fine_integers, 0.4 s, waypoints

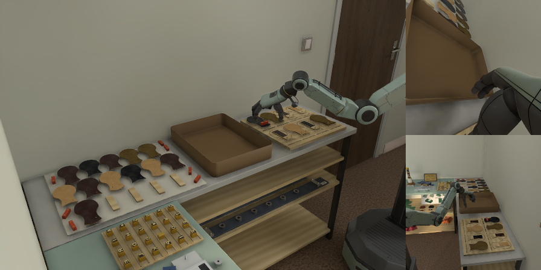R 641 -482 161, -23 -26 -94, 70 -72 3, 99, tips 19 -3 148, 30 115 150, 9 115 150, -13 49 79. Base. Camera 1756 678 879, -48 -75 -45, -84 54 -2
64099,-48214,16131,27301,11023,-4809,9919,1919,-331,14841,3050,11526,14966,864,11471,14968,-1344,4873,7934,0,0,0

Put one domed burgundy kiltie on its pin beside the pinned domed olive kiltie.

65401,-47965,16110,27235,11044,-4690,9989,1940,-319,14844,3046,11545,14963,859,11403,14970,-1342,4875,7873,-22,0,6
